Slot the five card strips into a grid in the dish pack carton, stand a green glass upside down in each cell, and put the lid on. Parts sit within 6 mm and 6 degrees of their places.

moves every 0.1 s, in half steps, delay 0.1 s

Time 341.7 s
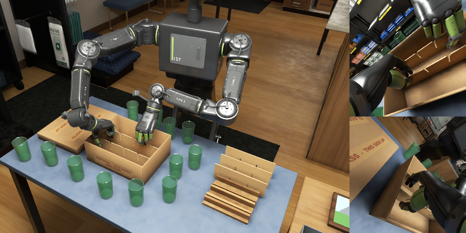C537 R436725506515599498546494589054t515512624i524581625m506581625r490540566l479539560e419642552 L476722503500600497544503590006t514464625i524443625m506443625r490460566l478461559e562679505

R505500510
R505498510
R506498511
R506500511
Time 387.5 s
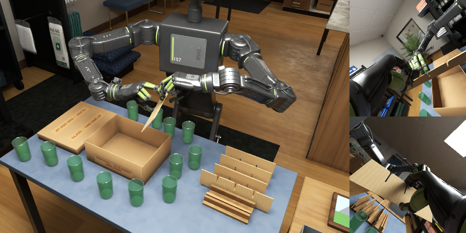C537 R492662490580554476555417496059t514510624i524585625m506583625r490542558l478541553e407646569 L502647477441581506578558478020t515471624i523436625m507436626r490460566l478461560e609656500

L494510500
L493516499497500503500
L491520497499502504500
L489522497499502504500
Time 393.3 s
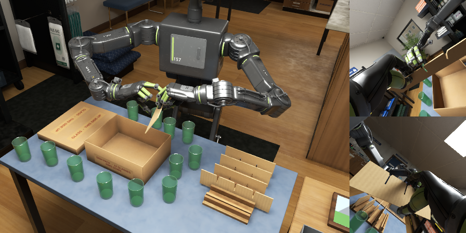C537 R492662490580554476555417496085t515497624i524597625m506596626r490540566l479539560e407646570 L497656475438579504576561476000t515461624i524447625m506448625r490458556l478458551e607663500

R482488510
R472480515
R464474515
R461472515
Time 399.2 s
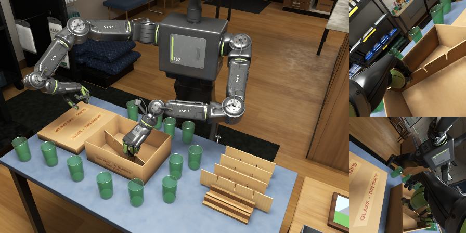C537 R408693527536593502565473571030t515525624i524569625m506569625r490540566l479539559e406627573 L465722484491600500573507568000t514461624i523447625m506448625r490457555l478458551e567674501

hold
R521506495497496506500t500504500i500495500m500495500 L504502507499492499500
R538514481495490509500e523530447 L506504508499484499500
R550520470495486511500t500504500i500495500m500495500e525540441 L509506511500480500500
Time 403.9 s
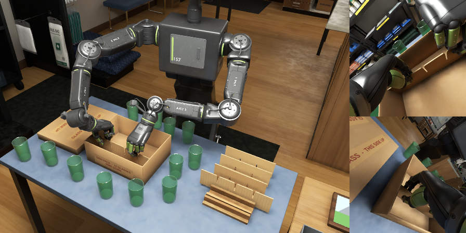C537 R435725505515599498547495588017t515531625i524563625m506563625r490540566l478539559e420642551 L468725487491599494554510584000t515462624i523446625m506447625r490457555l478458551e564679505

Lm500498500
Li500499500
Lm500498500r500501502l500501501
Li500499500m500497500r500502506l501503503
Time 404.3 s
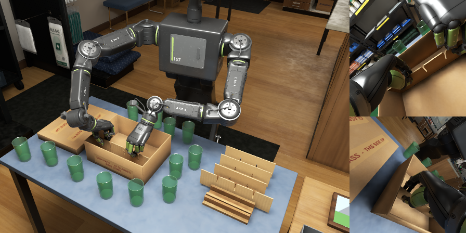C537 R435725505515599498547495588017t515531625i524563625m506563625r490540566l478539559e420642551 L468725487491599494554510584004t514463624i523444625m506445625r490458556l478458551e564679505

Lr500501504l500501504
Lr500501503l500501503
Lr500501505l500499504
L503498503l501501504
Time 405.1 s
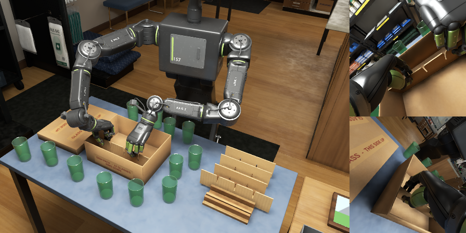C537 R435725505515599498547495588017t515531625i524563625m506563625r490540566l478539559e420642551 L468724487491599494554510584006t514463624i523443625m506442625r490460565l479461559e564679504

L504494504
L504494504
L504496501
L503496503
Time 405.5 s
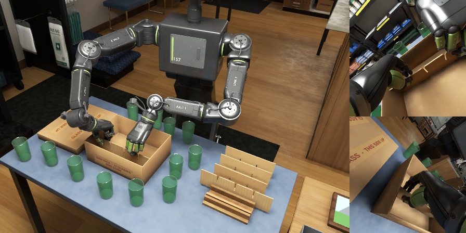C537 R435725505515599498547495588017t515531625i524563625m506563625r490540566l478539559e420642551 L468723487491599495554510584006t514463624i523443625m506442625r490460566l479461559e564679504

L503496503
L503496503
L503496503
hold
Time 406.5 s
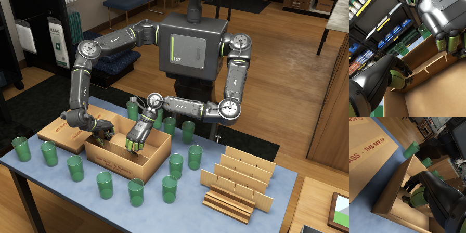C537 R435725505515599498547495588017t515531625i524563625m506563625r490540566l478539559e420642551 L468721487491599494554510584006t514463624i523443625m506442625r490460566l479461559e564678504

L504486504e491486495
L503482503
L503474503
L503466503t501507500i500493500m500494500
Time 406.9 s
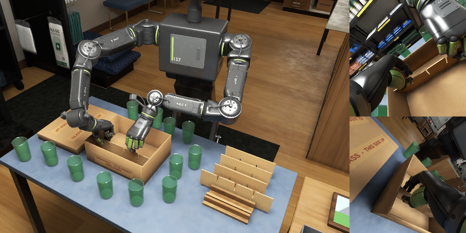C537 R435725505515599498547495588017t515531625i524563625m506563625r490540566l478539559e420642551 L468716487491599494554510584006t514463624i523443625m506442625r490460566l479461559e564675502

L511458500m500493500
L527454492
L563468477500498500500t500503500
R504500507 L598488463500498497500e584486484
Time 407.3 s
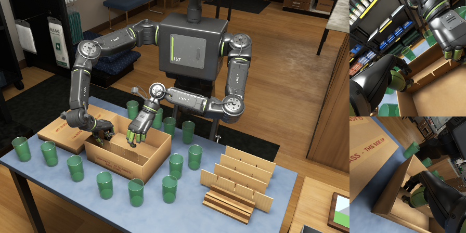C537 R435725505515599498547495588017t515531625i524563625m506563625r490540566l478539559e420642551 L474707484491599494553510584019t515470624i523436625m506436625r490460566l479461559e570672500

L615500457e602486489
L619500453501498499500e605488497
L619502453e603488507
L616502456501498496500e599484514
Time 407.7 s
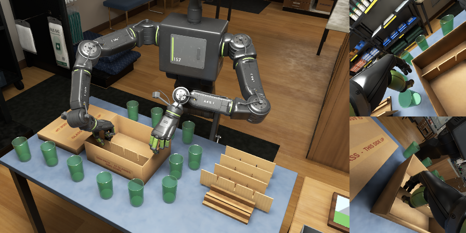C537 R436725505515599498547495588017t515531625i524563625m506563625r490540566l478539559e420642551 L497707475492600495552509585020t515471624i523436625m506435625r490460566l479461559e589669498

L616502456e594480520
L618504454e588478526
L619502453501498499500e580476529
L619500453e570474531
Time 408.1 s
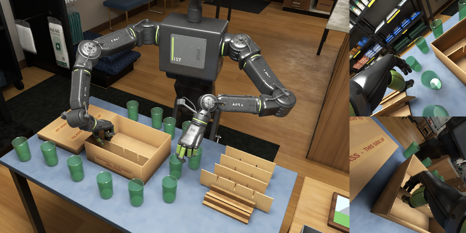C537 R436725505515599498547495588017t515531625i524563625m506563625r490540566l478539559e420642551 L525707463494600495552507585020t515471624i523436625m506435625r490460566l479461559e619663506

L618502454501498496500
L618500454
L618500454500498497500
L618504454
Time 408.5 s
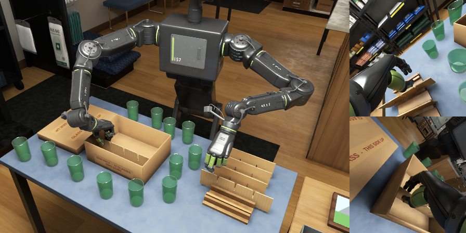C537 R436725505514599498547495588017t515531625i524563625m506563625r490540566l478539559e420642551 L551707452496600495551506586020t515471624i523436625m506435625r490460566l479461559e635656516

L613510456501498499500
L609516457
L590526466500498497500
L566534477
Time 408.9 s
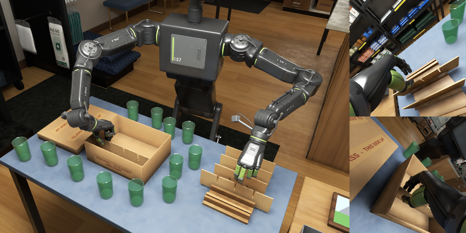C537 R436725505514599498547495588017t515531625i524563625m506563625r490540566l478539559e420642551 L573710442497600496550505587020t515471624i523436625m506435625r490460566l479461559e642653522

L532524489
L508508500
hold
hold
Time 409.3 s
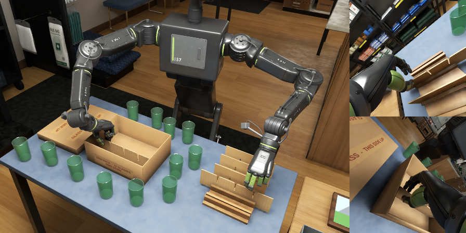C537 R436725505514599498547495588017t515531625i524563625m506563625r490540566l478539559e420642551 L579714439497600496550505587020t515471624i523436625m506435625r490460566l479461559e643653524

L499512504
L497526503t500495500i500503500m500505500e472518471
L497538503499498499500e469520468
L496540502i500504500m500505500
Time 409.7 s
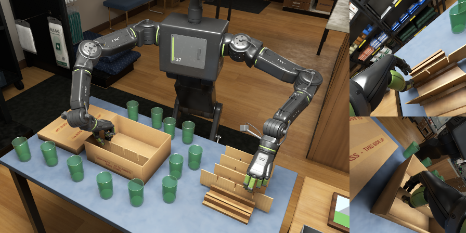C537 R436725505514599498547495588017t515531625i524563625m506563625r490540566l478539559e420642551 L579718439498600496549505587014t515467624i523438625m506439625r490460566l479461559e642654523

L497536506t500496500i500504500m500505500
L500522506t500496500m500505500
L499510504i500504500m500505500
Lt500496500i500504500m500505500
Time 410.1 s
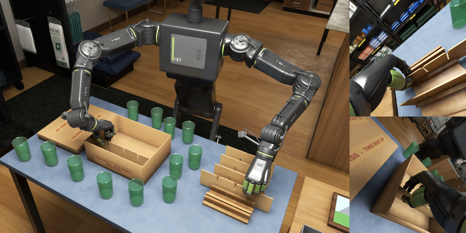C537 R436725505514599498547495588017t515531625i524563625m506563625r490540566l478539559e420642551 L579724439498600496549505587005t515463624i523442625m506445625r490460566l479461559e641656523

Lt500496500i500504500m500505500
Lt499500500i500504500m500501500
L499496504t500501500i500504500
L500490506t500497499i500500499m500503499
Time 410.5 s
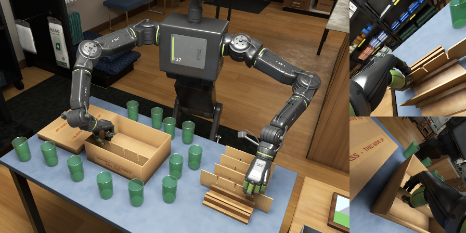C537 R436725505514599498547495588017t515531625i524563625m506563625r490540566l478539559e420642551 L578724439498600496549505587002t515463625i523447625m506447626r490460566l479461559e641656523

L500468506t501491497i500501499m500505498r500500499l500500499
L499444504t501486496i499503499m499507497r500500497l500500497
L500416503t501485495i499505498m499507496l501500497
L497396506r500500497
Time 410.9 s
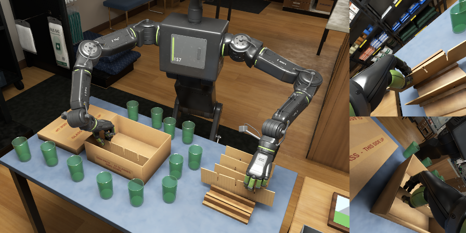C537 R436725505514599498547495588017t515531625i524563625m506563625r490540566l478539559e420642551 L578712439498600495549505587000t515460624i523446625m506448626r491460563l479461557e643652524

L489392509r500500497l501499498
L475404518500502500500t501488496l500500498
L443442534501504501500r500500497l500500498
L412478552501506501500r500500497l500500498
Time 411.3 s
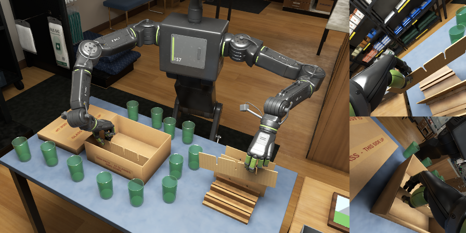C537 R436725505514599498547495588017t515531625i524563625m506563625r490540566l478539559e420642551 L574693442498600495550505587000t515461624i524446625m506448625r491460561l479461555e644648524

L394498562500508500500e452514446
L390504564500508500500r499499498l500499498
L389504565500510500500
L390506567500510500500
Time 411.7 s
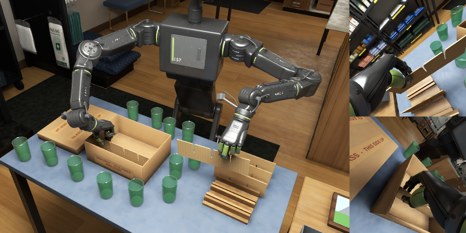C537 R436725505514599498547495588017t515531625i524563625m506563625r490540566l478539559e420642551 L548692456498600496556505583000t516461624i524446625m506448625r490460558l479460552e635651515

L390506567500508500500r500499499l500499499
L391506565501508501500
L390506567501510501500
L390506567500510500500r500499499l500499499e392520448
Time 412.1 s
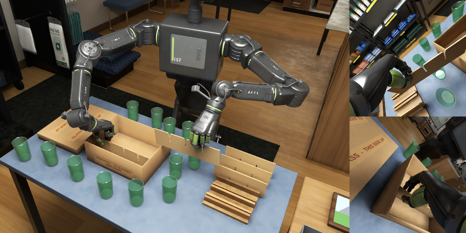C537 R436725505514599498547495588017t515531625i524563625m506563625r490540566l478539559e420642551 L527693469497600496560505580000t516461624i524446625m506448625r490459557l478459551e624655507

L391504565500508500500e387514454
L391504565500508500500e382516462
L390506567500510500500e378518472
L390504567500510500500e378512481
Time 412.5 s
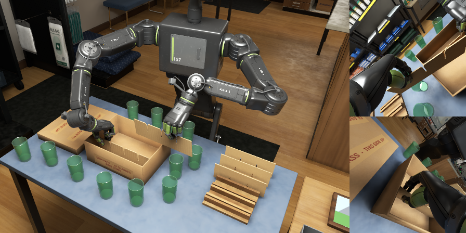C537 R436725505514599498547495588017t515531625i524563625m506563625r490540566l478539559e420642551 L503694483497600497566504575000t516461624i524446625m506448625r490458556l478458551e601658497

L391506568500508500500
L397506565500508503500
L417504553500508503500
L442504538500506500500
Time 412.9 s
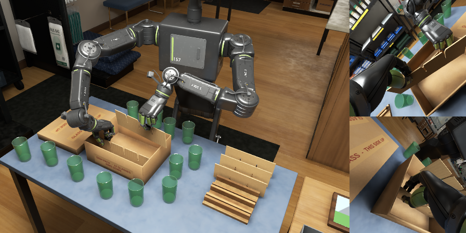C537 R435725505515599498547495588017t515531625i524563625m506563625r490540566l478539559e420642551 L478695497497600497571504571000t516461624i524446625m506448625r490458556l478458551e571661495

L472502521
hold
hold
hold
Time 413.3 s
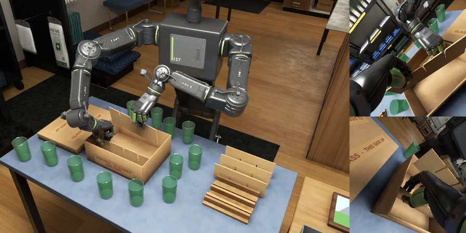C537 R436725505515599498547495588017t515531625i524563625m506563625r490540566l478539559e420642551 L474695499497600497571504570000t516461624i524446625m506448625r490458556l478458551e567661496

hold
hold
L503502506501502501500
L503502506502504504500
L504502504500504506500
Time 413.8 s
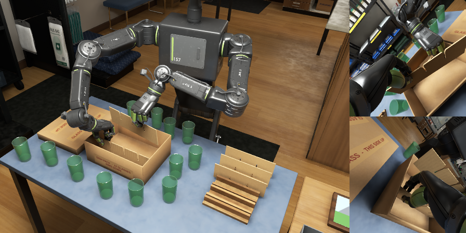C537 R435725505515599498547495588017t515531625i524563625m506563625r490540566l478539559e420642551 L474695500496600497572504569000t516461624i524446625m506448625r490458556l478458551e567661496

L504502504502506507500
L503502506503508508500
L503504506503508506500
L503510506502506504500
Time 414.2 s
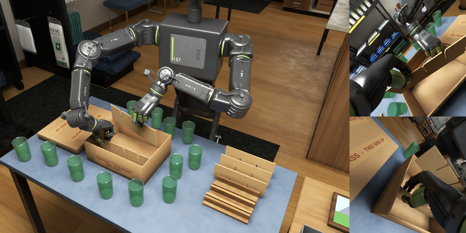C537 R436725505515599498547495588017t515531625i524563625m506563625r490540566l478539559e420642551 L474696500491600499575508566000t516461624i524446625m506448625r490458556l478458551e571663496

L503518506502504504500
L503532503
L503544503e509518505
L504558504
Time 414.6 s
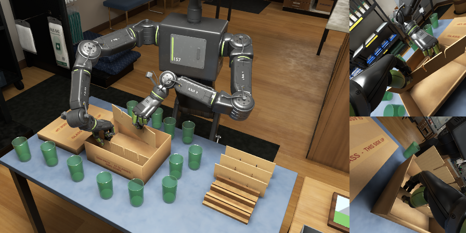C537 R436725505515599498547495588017t515531625i524563625m506563625r490540566l478539559e420642551 L474701500488599501576509564000t516461624i524446625m506448625r490458556l478458551e573667497

L503568503
L503574503
L503570503
L504558504
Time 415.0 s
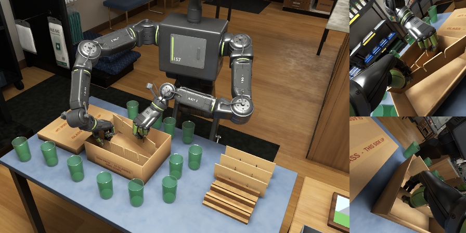C537 R435725505515599498547495588017t515531625i524563625m506563625r490540566l478539559e420642551 L474715500489599501576508564000t516461624i524446625m506448625r490458556l478458551e575675501

L504542504
L503522503
L502508504
hold
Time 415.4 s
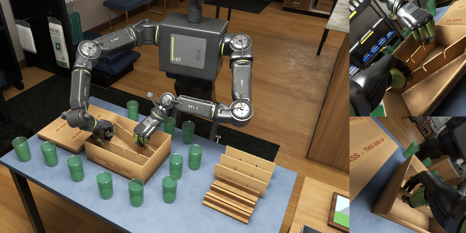C537 R436725505515599498547495588017t515531625i524563625m506563625r490540566l478539559e420642551 L474723500488599501576509564000t516461624i524446625m506448625r490458556l478458551e576678502

hold
L504500504500496500500
L507502507499488501500
L507504510499484501500e489504503
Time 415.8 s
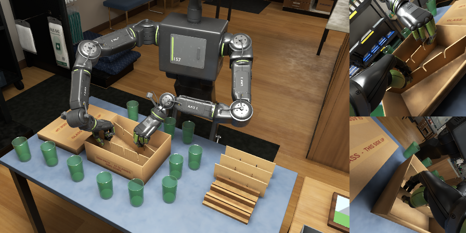C537 R435725505515599498547495588017t515531625i524563625m506563625r490540566l478539559e420642551 L474723500488599500576509565000t516461624i524446625m506448625r490458556l478458551e576678502

L507506513500482500500
L507504510500482500500
L506504508500486500500
L504504507500490500500
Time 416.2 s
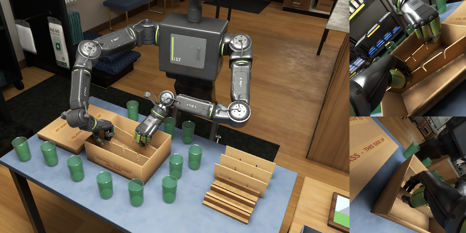C537 R435725505515599498547495588017t515531625i524563625m506563625r490540566l478539559e420642551 L475724502488599498565509575000t516461624i524446625m506448625r490458556l478458551e573681504

L504504507500490500500
L506504506500492500500
L506504506500492500500
L504502507499492499500
